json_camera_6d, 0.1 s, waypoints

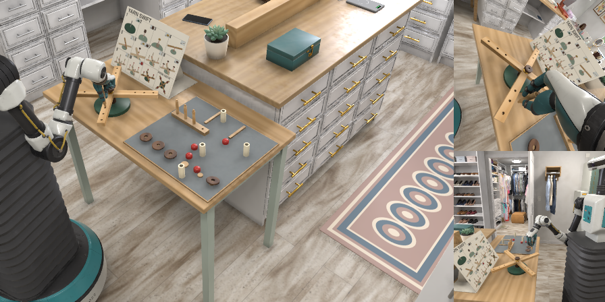R -495 -218 1854, -2 73 69, -4 -69 73, 5, tips 15 36 125, 25 55 126, 7 56 125, -10 42 59, -22 41 53. Base. Camera 2088, 2 -73 -69
{"arm": {"position": [-0.495, -0.218, 1.854], "rotation": [-0.999, 0.018, -0.044, -0.044, -0.687, 0.725], "gripper": 0.005, "thumb": [0.015, 0.036, 0.125], "index": [0.025, 0.055, 0.126], "middle": [0.007, 0.056, 0.125], "ring": [-0.010, 0.042, 0.059], "little": [-0.022, 0.041, 0.053]}, "base": [0.000, 0.000, 0.000]}

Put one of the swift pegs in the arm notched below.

{"arm": {"position": [-0.502, -0.210, 1.862], "rotation": [-0.998, 0.024, -0.054, -0.056, -0.686, 0.725], "gripper": 0.000, "thumb": [0.016, 0.044, 0.123], "index": [0.023, 0.051, 0.125], "middle": [0.006, 0.053, 0.124], "ring": [-0.010, 0.040, 0.059], "little": [-0.021, 0.040, 0.053]}, "base": [0.000, 0.000, -0.001]}
